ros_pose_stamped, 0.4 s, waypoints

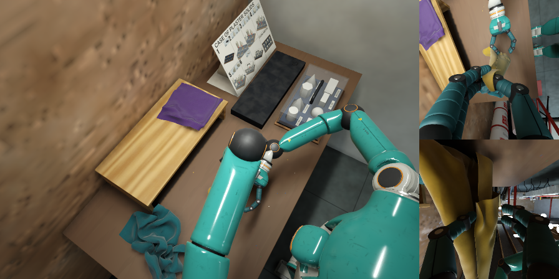R 395 -38 131, 3 95 -30, -100 2 -4, 43, tips 0 -31 145, 12 30 146, -12 29 146. L 422 -23 409, 17 -14 -97, -92 32 -21, 0, tips 0 0 143, 12 -4 147, -12 -4 148. Base. Camera 278 268 1121, 31 -41 -86, -83 -55 -4
right_pose: {position: {x: 0.3952, y: -0.0385, z: 0.1313}, orientation: {x: -0.573, y: 0.567, z: 0.401, w: 0.435}}
right_gripper: {position: 0.0434}
right_thumb: {thumb_x: 0.0000, thumb_y: -0.0310, thumb_z: 0.1451}
right_index: {index_x: 0.0115, index_y: 0.0296, index_z: 0.1465}
right_middle: {middle_x: -0.0115, middle_y: 0.0293, middle_z: 0.1464}
left_pose: {position: {x: 0.4216, y: -0.0229, z: 0.4093}, orientation: {x: -0.573, y: 0.812, z: -0.109, w: 0.030}}
left_gripper: {position: 0.0000}
left_thumb: {thumb_x: 0.0000, thumb_y: -0.0001, thumb_z: 0.1433}
left_index: {index_x: 0.0115, index_y: -0.0044, index_z: 0.1470}
left_middle: {middle_x: -0.0115, middle_y: -0.0045, middle_z: 0.1479}
base: {forward: 0.0000, left: 0.0000, turn_left: 0.000}

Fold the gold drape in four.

right_pose: {position: {x: 0.3995, y: -0.0396, z: 0.1313}, orientation: {x: -0.574, y: 0.567, z: 0.400, w: 0.435}}
right_gripper: {position: 0.0440}
right_thumb: {thumb_x: 0.0000, thumb_y: -0.0315, thumb_z: 0.1451}
right_index: {index_x: 0.0115, index_y: 0.0299, index_z: 0.1465}
right_middle: {middle_x: -0.0115, middle_y: 0.0295, middle_z: 0.1464}
left_thumb: {thumb_x: 0.0000, thumb_y: -0.0203, thumb_z: 0.1306}
left_index: {index_x: 0.0115, index_y: 0.0156, index_z: 0.1362}
left_middle: {middle_x: -0.0115, middle_y: 0.0180, middle_z: 0.1358}
base: {forward: 0.0000, left: -0.0001, turn_left: 0.000}
